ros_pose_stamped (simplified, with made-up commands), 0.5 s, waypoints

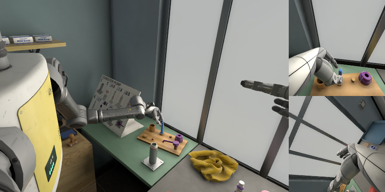R 607 -79 1451, -3 100 -9, 91 -1 -41, 104, tips 9 -10 133, 25 112 135, 7 113 135, -11 113 131. L 627 571 956, 47 -33 -82, -57 -82 0, 16, tips 15 -28 135, 16 -73 136, 7 -46 80, -11 -43 71. Base. Camera 238 -372 1598, 25 88 -41, 97 -26 4
right_pose: {position: {x: 0.6070, y: -0.0788, z: 1.4510}, orientation: {x: -0.613, y: -0.413, z: -0.357, w: 0.571}}
right_gripper: {position: 0.1037}
right_thumb: {thumb_x: 0.0088, thumb_y: -0.0100, thumb_z: 0.1331}
right_index: {index_x: 0.0249, index_y: 0.1123, index_z: 0.1349}
right_middle: {middle_x: 0.0065, middle_y: 0.1127, middle_z: 0.1353}
right_ring: {ring_x: -0.0114, ring_y: 0.1131, ring_z: 0.1313}
left_pose: {position: {x: 0.6267, y: 0.5706, z: 0.9560}, orientation: {x: 0.909, y: -0.285, z: 0.288, w: 0.093}}
left_gripper: {position: 0.0156}
left_thumb: {thumb_x: 0.0148, thumb_y: -0.0282, thumb_z: 0.1346}
left_index: {index_x: 0.0162, index_y: -0.0735, index_z: 0.1357}
left_middle: {middle_x: 0.0071, middle_y: -0.0465, middle_z: 0.0802}
left_ring: {ring_x: -0.0105, ring_y: -0.0433, ring_z: 0.0714}
base: {forward: 0.0000, left: 0.0000, turn_left: 0.000}

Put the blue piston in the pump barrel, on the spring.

right_pose: {position: {x: 0.6066, y: -0.0788, z: 1.4512}, orientation: {x: -0.613, y: -0.413, z: -0.356, w: 0.571}}
right_index: {index_x: 0.0249, index_y: 0.1122, index_z: 0.1349}
right_ring: {ring_x: -0.0114, ring_y: 0.1130, ring_z: 0.1314}
left_pose: {position: {x: 0.6321, y: 0.5668, z: 0.9473}, orientation: {x: 0.909, y: -0.285, z: 0.288, w: 0.092}}
left_gripper: {position: 0.0017}
left_thumb: {thumb_x: 0.0166, thumb_y: -0.0379, thumb_z: 0.1346}
left_index: {index_x: 0.0173, index_y: -0.0627, index_z: 0.1358}
left_middle: {middle_x: 0.0071, middle_y: -0.0466, middle_z: 0.0805}
left_ring: {ring_x: -0.0106, ring_y: -0.0433, ring_z: 0.0711}
